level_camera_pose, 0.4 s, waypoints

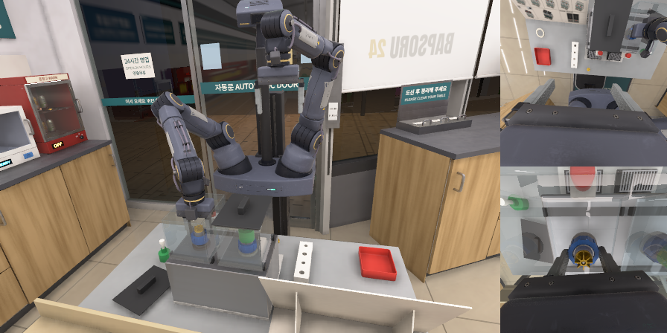R -201 521 753, -1 100 0, 98 1 -18, 57. L 77 150 821, 0 100 0, -96 0 26, 110. Base. Camera 1460, -3 37 93, 100 7 0
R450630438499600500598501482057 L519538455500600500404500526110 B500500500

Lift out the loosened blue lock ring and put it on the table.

R447592444500600500596500471042
